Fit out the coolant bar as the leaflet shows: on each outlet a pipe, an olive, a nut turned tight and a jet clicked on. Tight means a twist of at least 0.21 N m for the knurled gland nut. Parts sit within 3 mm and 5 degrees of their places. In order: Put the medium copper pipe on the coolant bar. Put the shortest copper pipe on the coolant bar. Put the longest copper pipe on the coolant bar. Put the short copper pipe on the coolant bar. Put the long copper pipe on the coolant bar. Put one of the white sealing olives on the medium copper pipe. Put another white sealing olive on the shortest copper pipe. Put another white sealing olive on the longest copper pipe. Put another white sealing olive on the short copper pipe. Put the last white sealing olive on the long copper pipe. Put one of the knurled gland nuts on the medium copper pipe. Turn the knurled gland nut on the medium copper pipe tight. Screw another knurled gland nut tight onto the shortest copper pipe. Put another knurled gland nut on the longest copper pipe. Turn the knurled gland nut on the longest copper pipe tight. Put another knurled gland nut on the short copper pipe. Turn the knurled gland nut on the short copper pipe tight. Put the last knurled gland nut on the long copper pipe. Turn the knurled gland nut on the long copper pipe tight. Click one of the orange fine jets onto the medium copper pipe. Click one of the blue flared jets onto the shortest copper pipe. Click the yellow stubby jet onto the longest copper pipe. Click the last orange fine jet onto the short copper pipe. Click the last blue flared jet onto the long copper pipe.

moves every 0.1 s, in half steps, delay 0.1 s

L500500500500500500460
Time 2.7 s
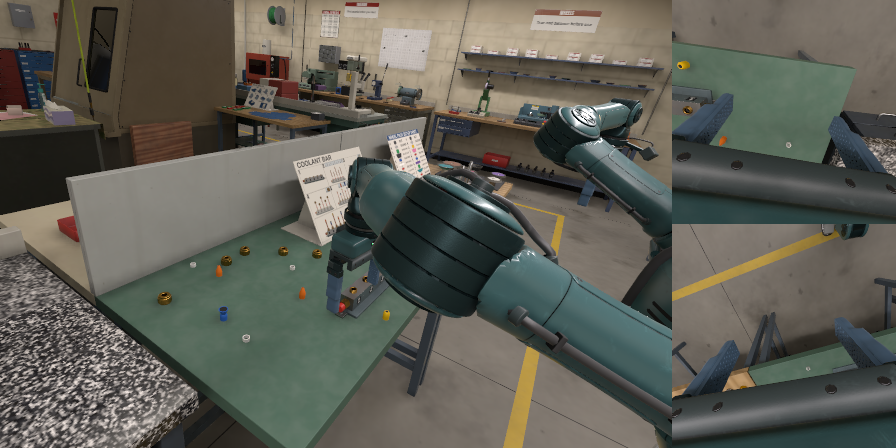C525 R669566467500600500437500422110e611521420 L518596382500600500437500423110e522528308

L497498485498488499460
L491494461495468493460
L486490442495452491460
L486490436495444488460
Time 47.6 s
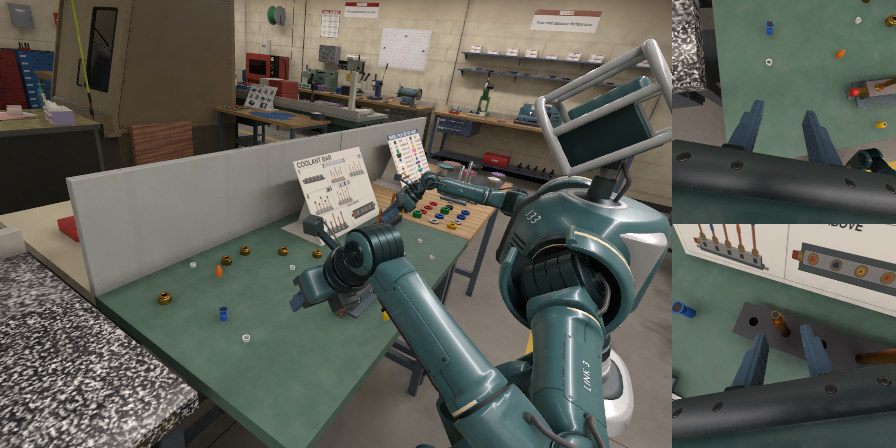C525 R558632560436577504506500600038e666596535 L497597379463579549580500560045e561584298

R484516501
R494506500
hold
hold
R500500500500500500462
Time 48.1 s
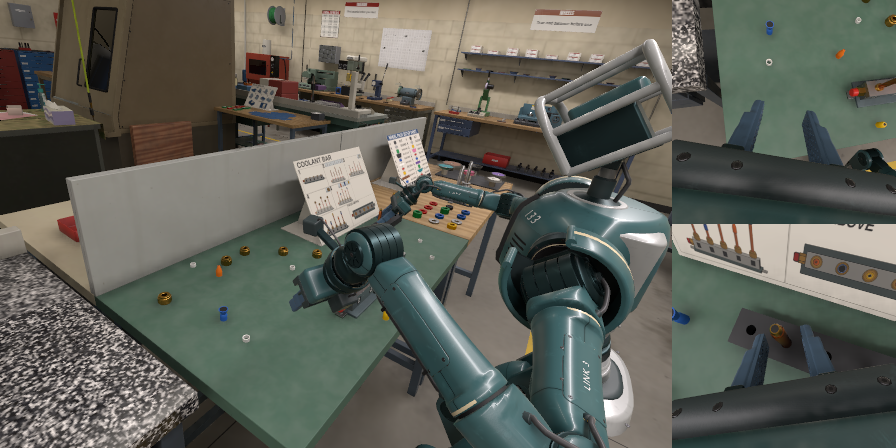C525 R555635560436577504506500600038e661599535 L497597379463579549580500560045e561584298

hold
hold
hold
hold
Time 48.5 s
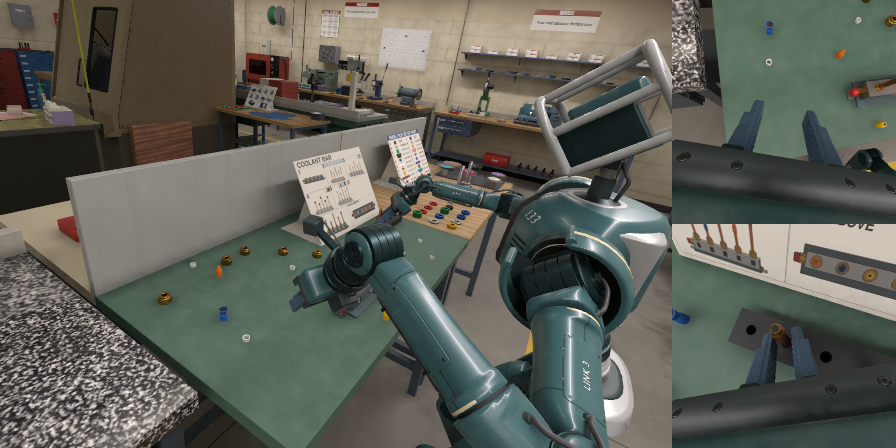C525 R555635560436577504506500600014e661599535 L497597379463579549580500560045e561584298

hold
R500484500
R500452500
R502424490
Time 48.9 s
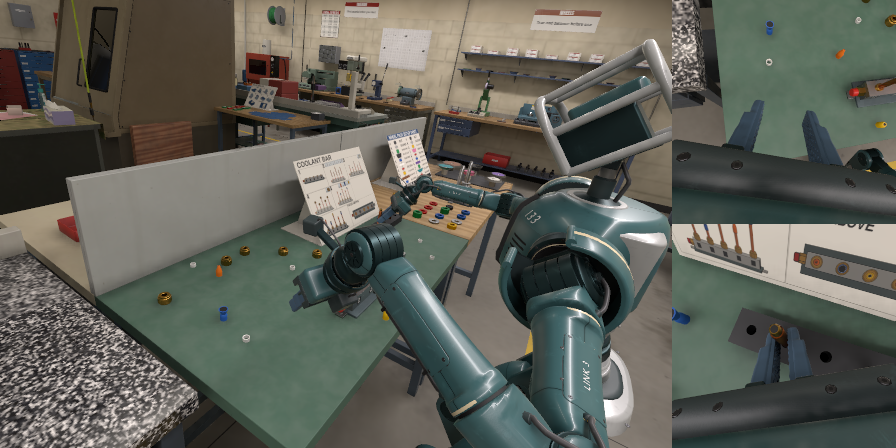C525 R555634560436577504506500600011e661598535 L497597379463579549580500560045e561584298

R503412472500494500500
R504422443500488500500
R505446414500482500500
R508470394499478499500
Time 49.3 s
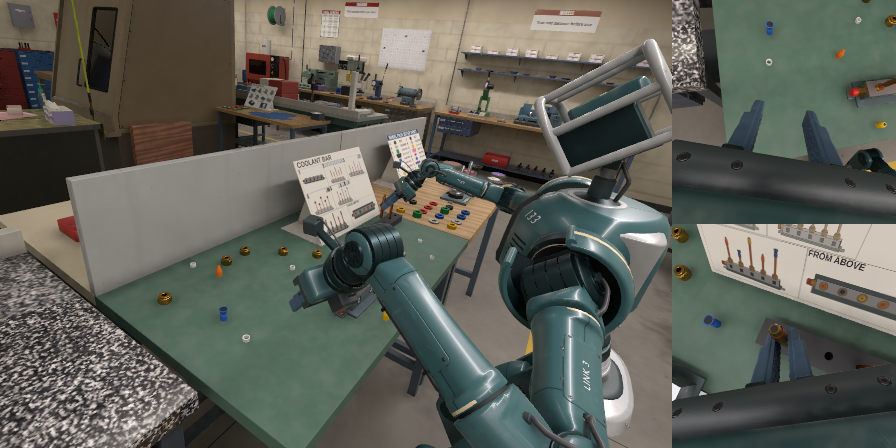C525 R556618554436577502502500600011e662593536 L497597379463579549580500560045e561584298

R509484386497474500500
R507494384497474500500
R507500384500474500500
R509506386500474500500
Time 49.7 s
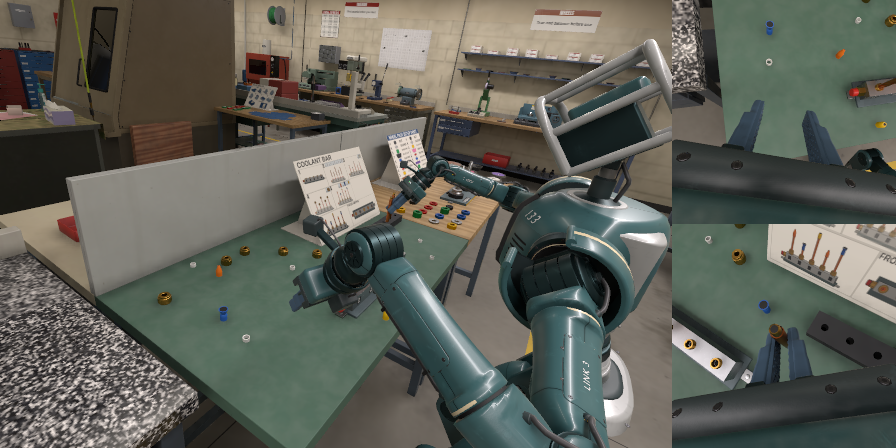C525 R557613531436577490485500599011e664592536 L497597379463579549580500560045e561584298

R510510384500474500500e490506498
R509516386499474499500e489508500
R507522390497476500500e479516495
R507526401499480501500
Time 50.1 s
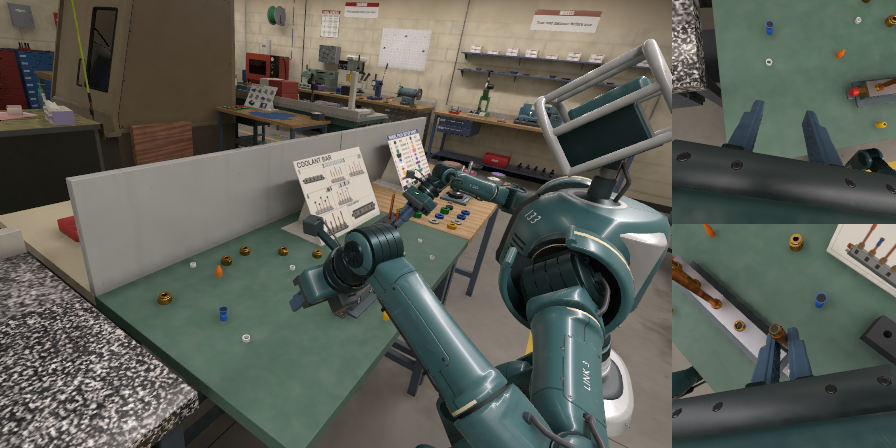C525 R560615507440577479467500594011e663594536 L497597379463579549580500560045e561584298

R507528421500484500500
R505520448500490500500
R502510476
hold
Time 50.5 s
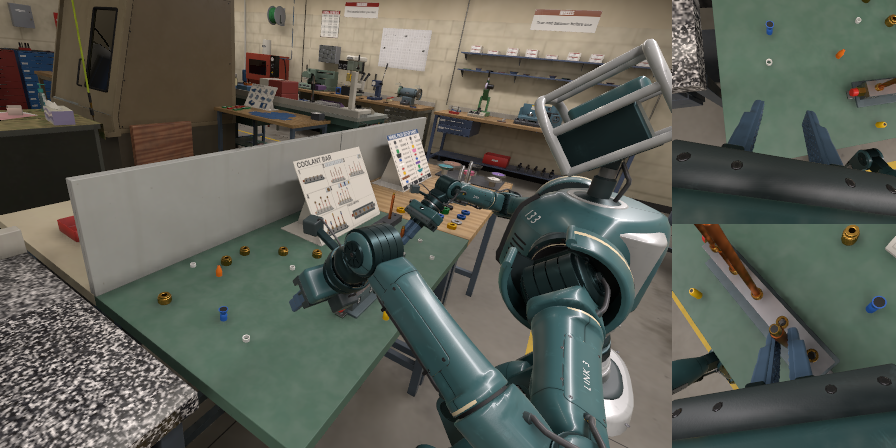C525 R561620490442577472456500590011e659598535 L497597379463579549580500560045e561584298

hold
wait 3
R500500503
hold
hold
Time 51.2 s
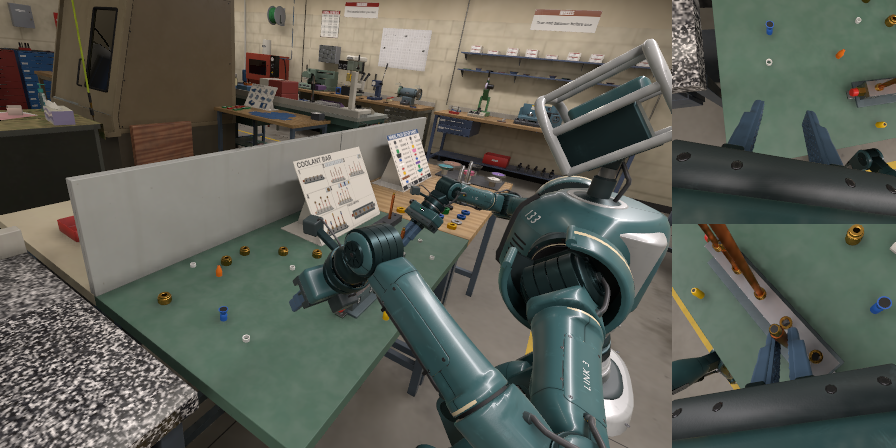C525 R561621489442577472456500590011e659599535 L497597379463579549580500560045e561584298

hold
R486500494
R473502487
R466504483
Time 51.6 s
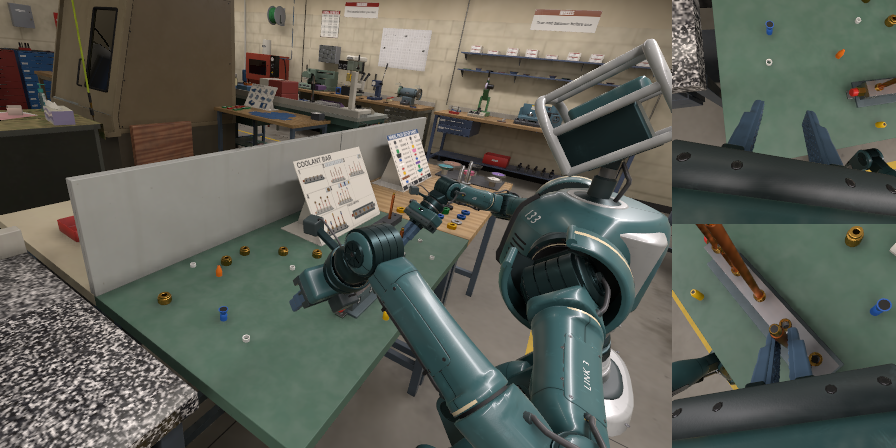C525 R559621488442577472456500590011e658599535 L497597379463579549580500560045e561584298

R468504484
R476506490500500500500
R486506494
R493506498
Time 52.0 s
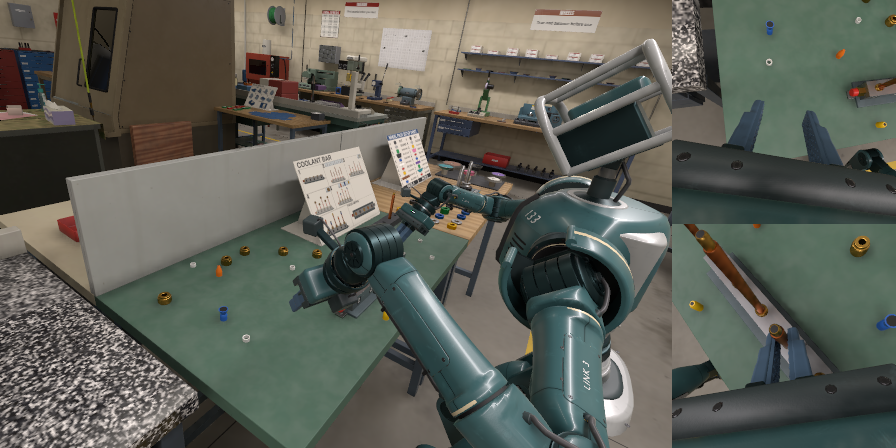C525 R554622486443577472456500590011e650601533 L497597379463579549580500560045e561584298

R499508499
R501510499
R500512500
R500518500
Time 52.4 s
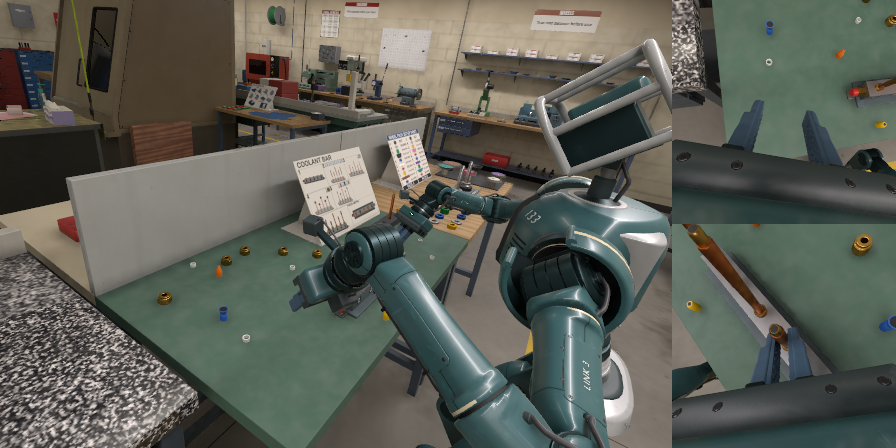C525 R553624485442577472456500590011e649602533 L497597379463579549580500560045e561584298

R501526501
R501526501
R501524501
R501516501
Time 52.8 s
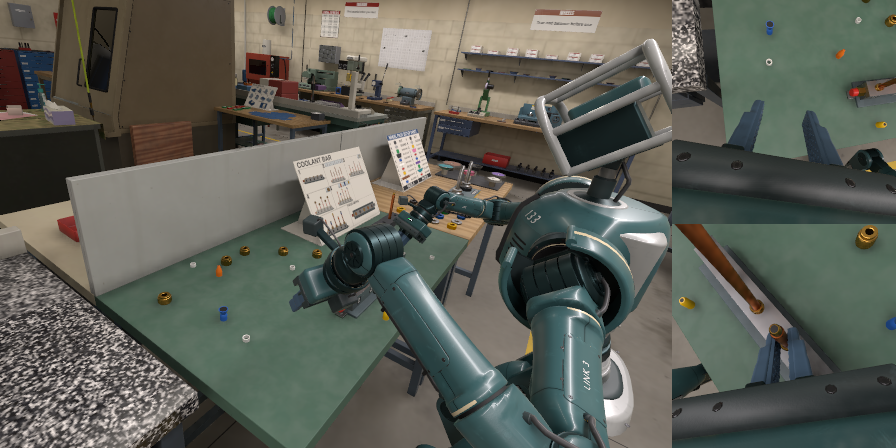C525 R553629485442576471456500590011e651604532 L497597379463579550580500560045e561584298

hold
hold
R501504501500500497527
hold
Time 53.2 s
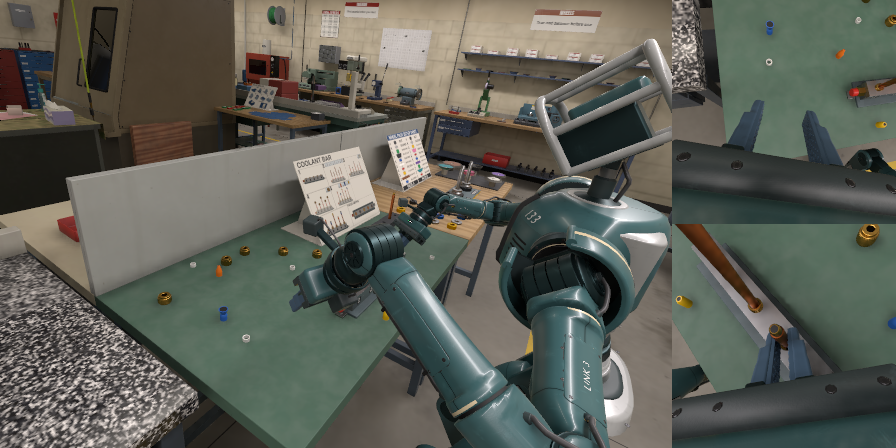C525 R553630485442576472456500590011e651605532 L497597379463579550580500560045e561584298

hold
hold
hold
hold
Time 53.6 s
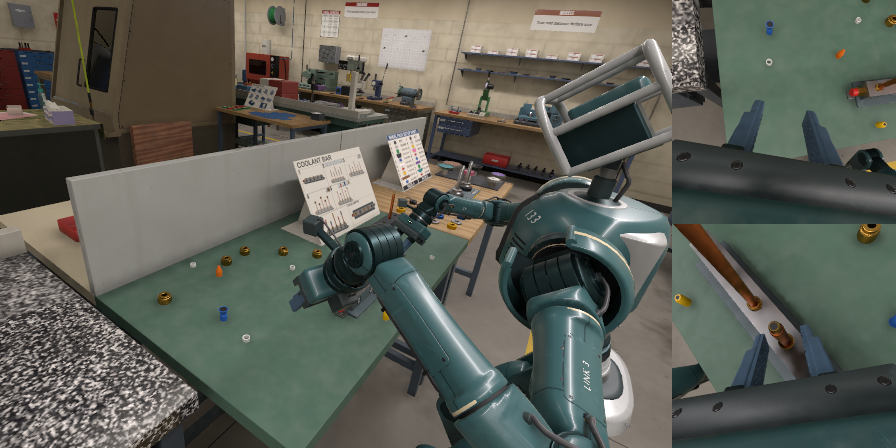C525 R553630485443577472456500590038e651605532 L497597379463579550580500560045e561584298

R510488507
R531470520
R549462544500506500500
R554468573500516500500
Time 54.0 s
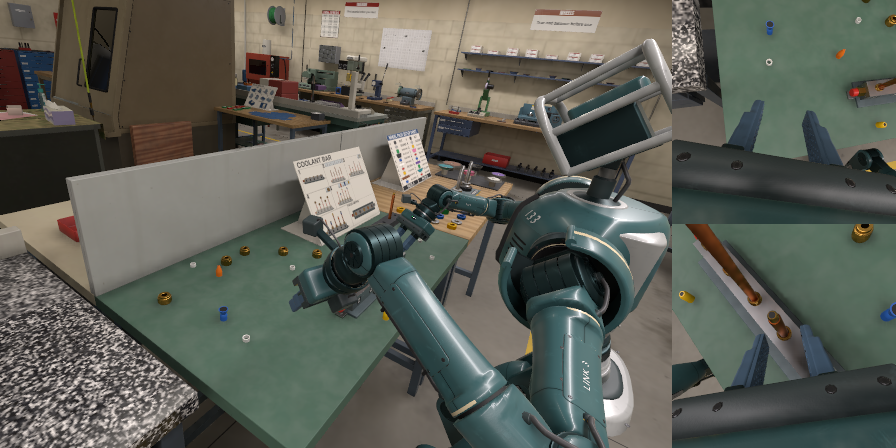C525 R557626488443577472456500590038e654603533 L497597379463579550580500560045e561584298

R553480594500522500500
R550492602500528500500
R545498607500530500500
R542500609500532500500
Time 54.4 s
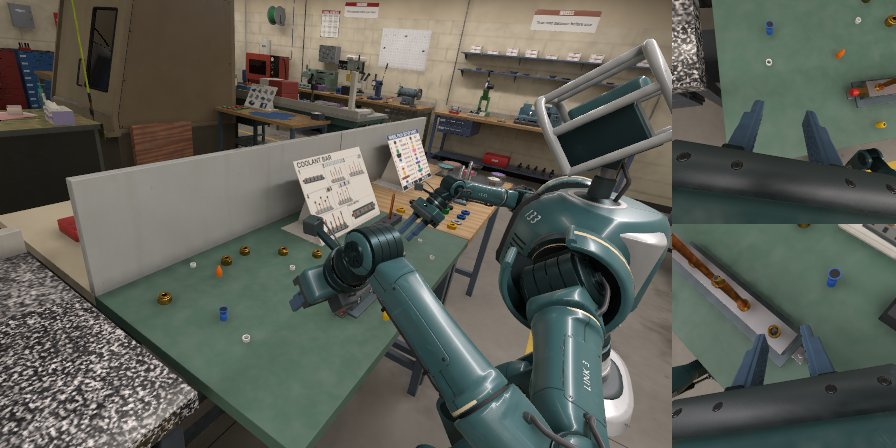C525 R568622508438577482473500596038e672594535 L497597379463579550580500559045e561584298

R537500612500534500500
R531500615500536500500
R527500616500536500500
R521500619500536500500
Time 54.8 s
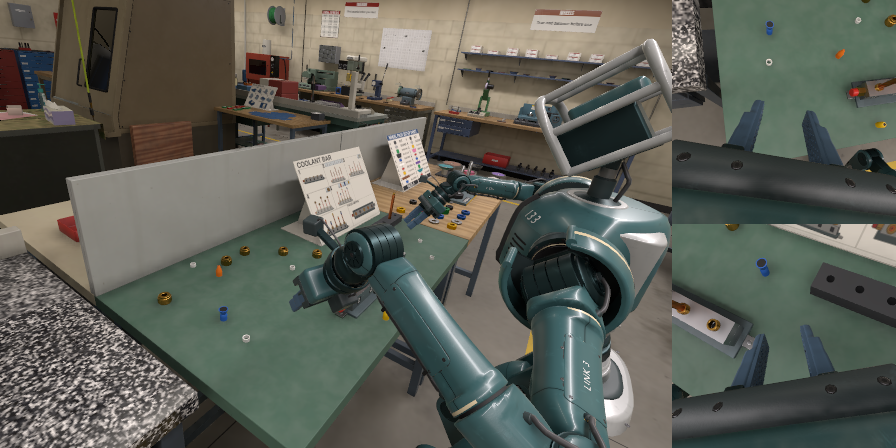C525 R575622533436577498498500600038e685586534 L497597379463579550580500560045e561584298

R513500619500536500500
R504498619500534500500
R497500617503532500500
R491504617503530500500e463514511
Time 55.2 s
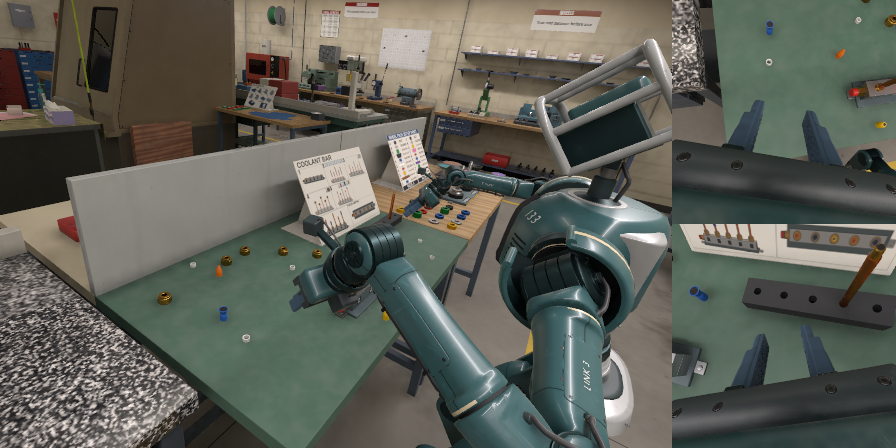C525 R577622558437577514523501597038e686585534 L497597379463579550580500560045e561584298

R492512603500526500500e462516509
R493526576500520500500
R497528545501512499500
R498516518503506500500
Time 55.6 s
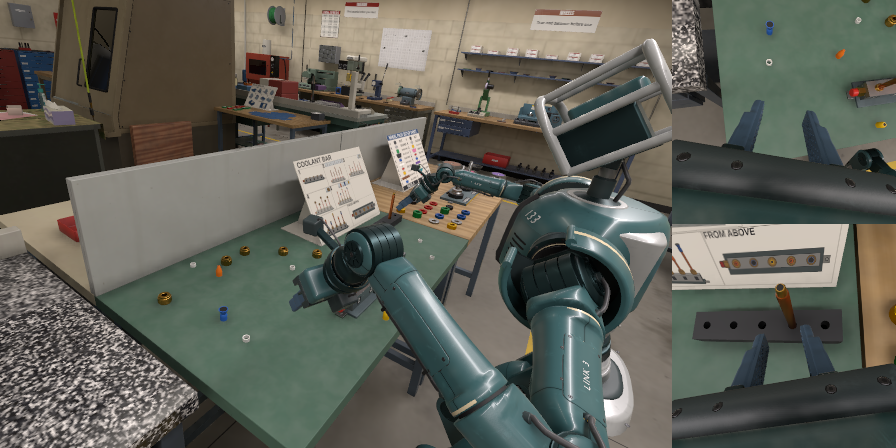C525 R576626577441577524539501592038e678588535 L497597379463579549580500560045e561584298

hold
hold
hold
R500502500
R499502501
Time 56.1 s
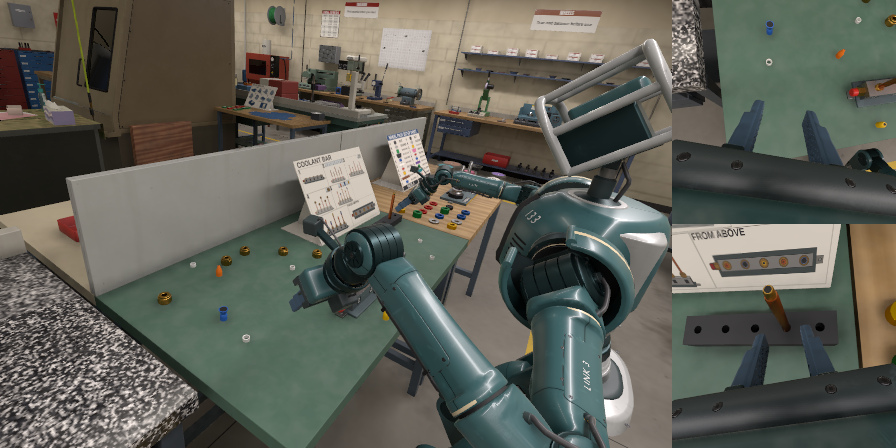C525 R576627578441576526540500592038e677589535 L497597379463579549580500560045e561584298

R491512506
R483522508
R477530511
R477530511
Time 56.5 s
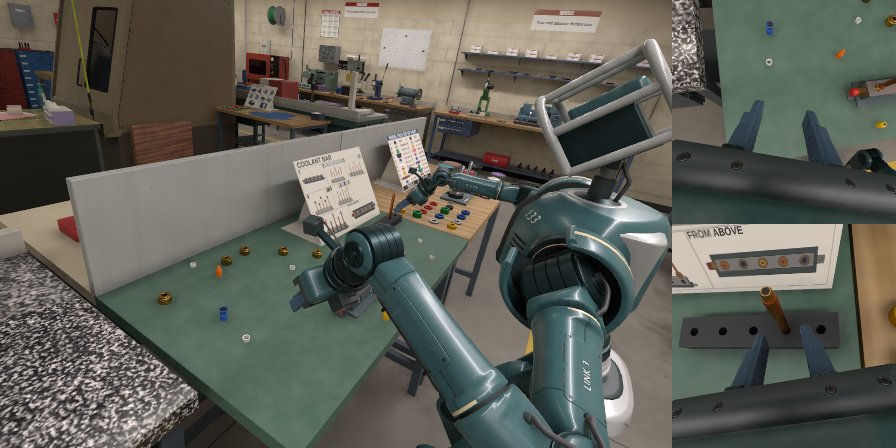C525 R574629579441577526540500592038e675591535 L497597379463579549580500560045e561584298

R480526508
R484522507
R490514504
hold
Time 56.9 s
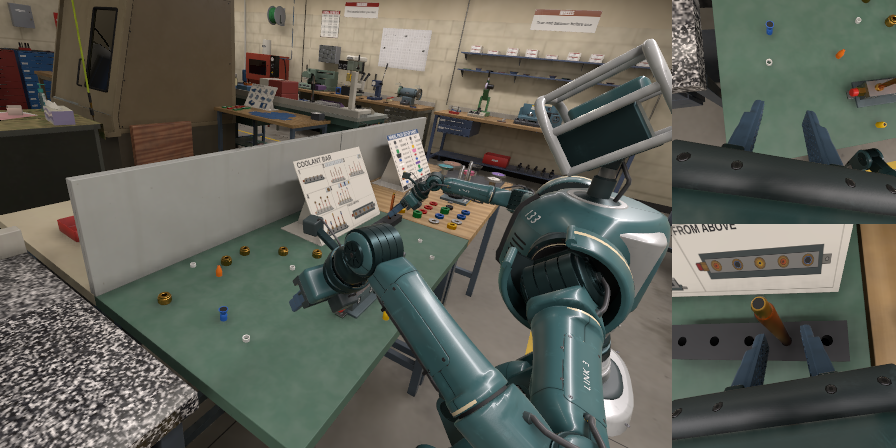C525 R570635581441576526540500592038e670594535 L497597379463579549580500560045e561584298

hold
hold
R500500500500500500462
hold
hold
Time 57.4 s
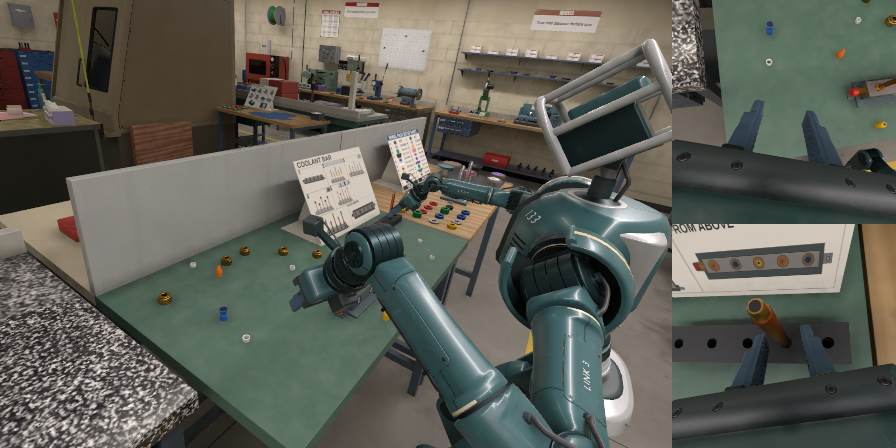C525 R569636581441576526540500592033e670595535 L497597379463579549580500560045e561584298

hold
hold
hold
R500484500
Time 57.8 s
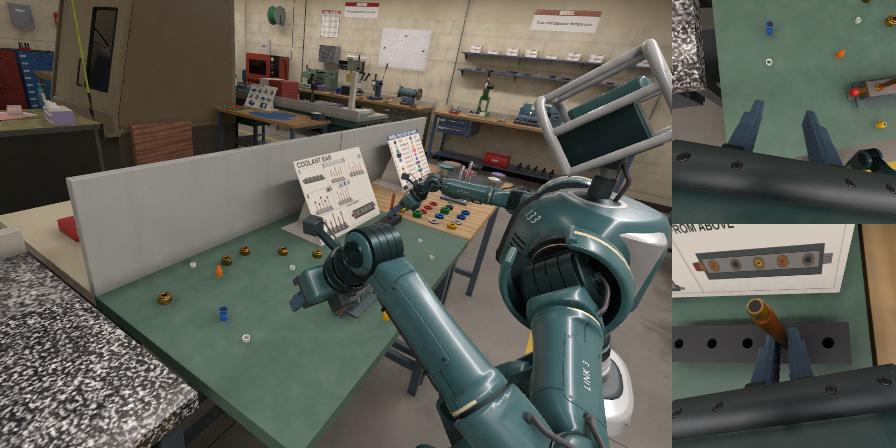C525 R569636581441576526540500592011e670595535 L497597379463579550580500560045e561584298

R501456501
R502432490500498500500
R500424469500492500500
R499438442500484500500
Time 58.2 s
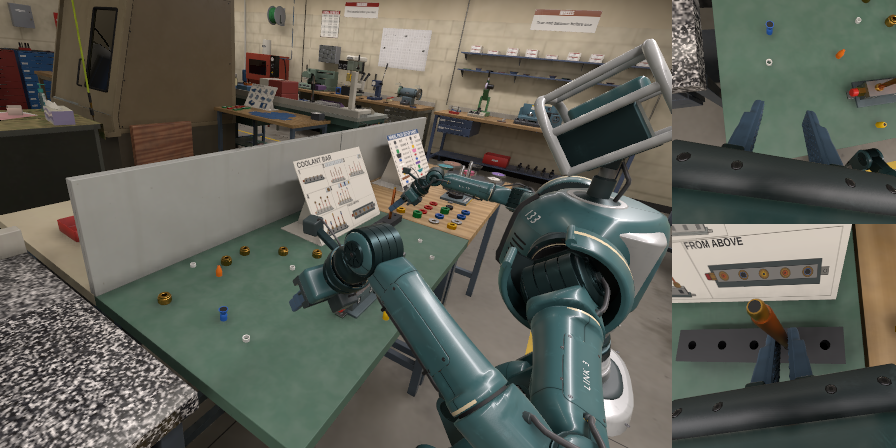C525 R569628581441577525540500592011e670592536 L497597379463579549580500560045e561584298

R500468414500474500500
R500492397499468499500
R499502392499464499500
R499504395500464500500
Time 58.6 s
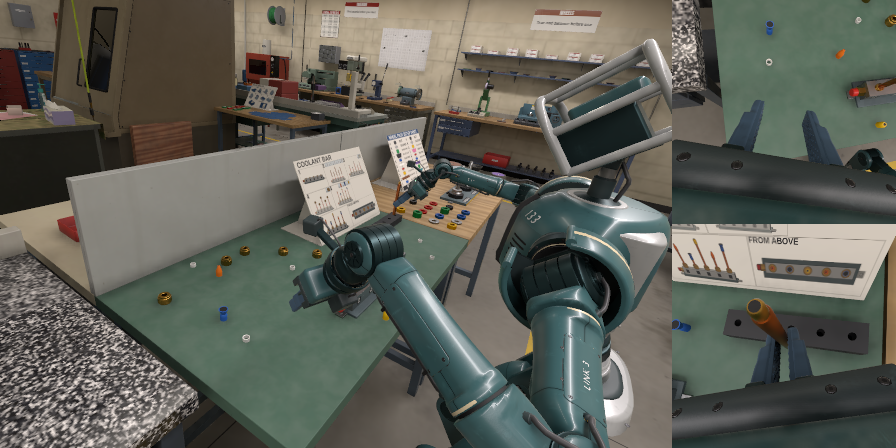C525 R569620564438577516524500597011e675589536 L497597379463579550580500560045e561584298

R500504397499464501500
R501502398497464500500
R500502400499462499500
R500502400500462500500
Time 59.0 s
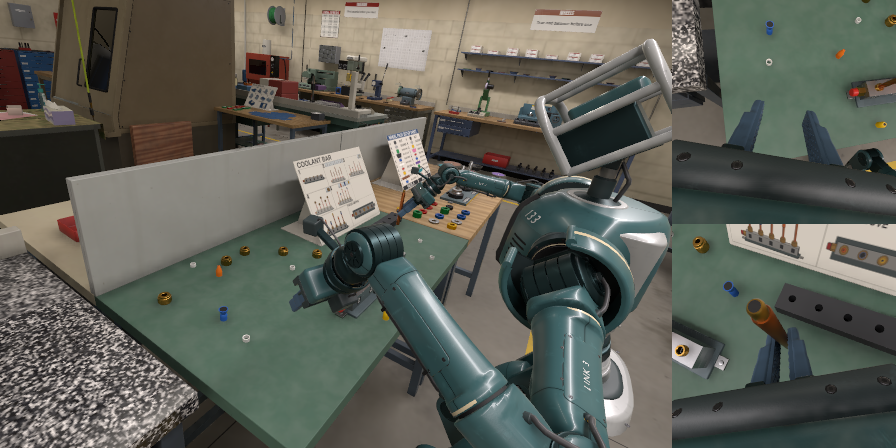C525 R570620542436577499498500600011e679588535 L497597379463579549580500560045e561584298

R501504395500464500500
R503502394500466500500
R503502394499466499500
R501502404499470499500
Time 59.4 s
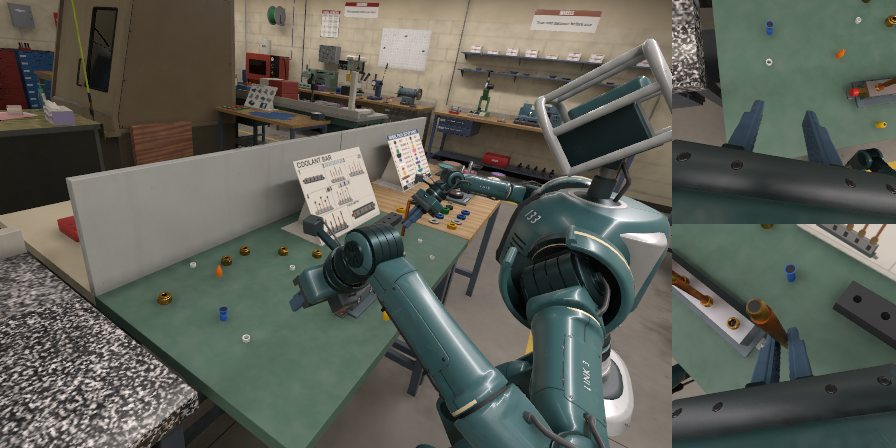C525 R570620521438577482472499596011e678589535 L497597379463579549580500560045e561584298

R502502422499478501500
R501502449499486501500
R500500477
hold
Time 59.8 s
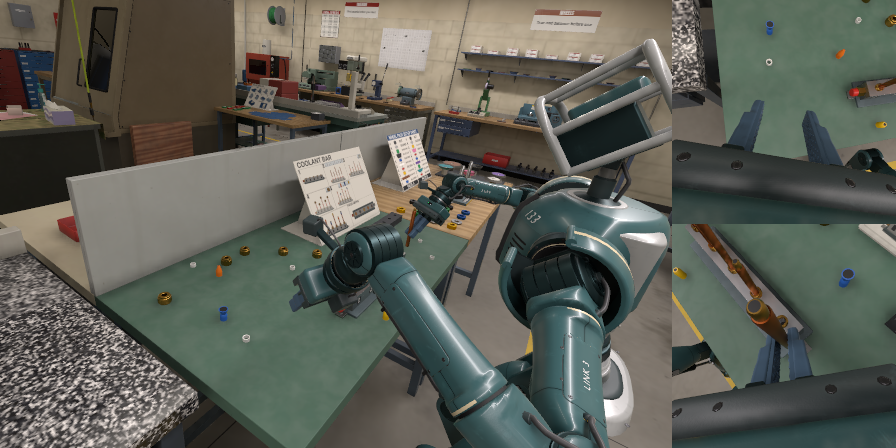C525 R571621504442576472456500590011e675592535 L497597379463579549580500560045e561584298

hold
R486500494
R470502487
R465506484
